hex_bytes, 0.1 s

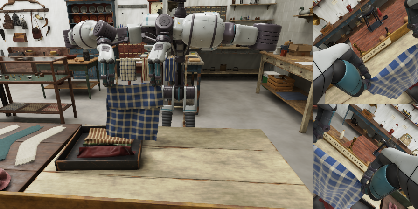R -211 242 898, -1 99 -10, 10 -10 -99, 0, tips 22 50 152, 30 68 154, 6 66 152. L -6 237 885, 0 100 -1, 17 0 98, 0, tips 22 -49 151, 30 -68 154, 6 -66 152. Base. Camera 1402, -1 36 93, 100 2 0

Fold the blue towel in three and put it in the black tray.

7137B87FB80E8147E6FFF8008008008008008008008008008F780C80D800800800FFF800800800800800800800800800800800800
